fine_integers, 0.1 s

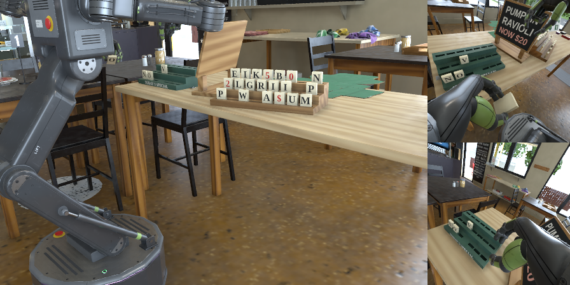R 438 20 1025, 12 41 -90, 92 29 26, 30, tips 15 24 124, 23 69 125, 6 69 125, -10 40 66, -21 39 59. L 306 252 931, -34 -59 -73, -93 35 16, 31, tips 14 -22 125, 24 -68 125, 6 -68 125, -10 -43 56, -22 -41 51. Base. Camera -626 -1361 1127, 65 69 -32, 72 -70 -4
43777,2045,102503,-16840,-24054,-6285,3023,1510,2410,12447,2346,6920,12487,640,6947,12509,-958,4009,6634,-2124,3931,5927,30644,25167,93054,14401,-19442,3814,3083,1418,-2229,12451,2376,-6802,12495,564,-6822,12543,-1008,-4295,5594,-2185,-4146,5082,0,0,0

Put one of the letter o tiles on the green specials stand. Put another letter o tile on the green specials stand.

44835,3048,103328,-15528,-24894,-6848,3064,1522,2402,12443,2344,6926,12485,595,7000,12558,-958,3989,6618,-2105,3941,5925,34329,22557,96122,12816,-19904,4878,1602,1497,-4128,12038,2276,-5944,12323,535,-5912,12251,-1039,-4236,5620,-2128,-4105,5169,-1,-1,0
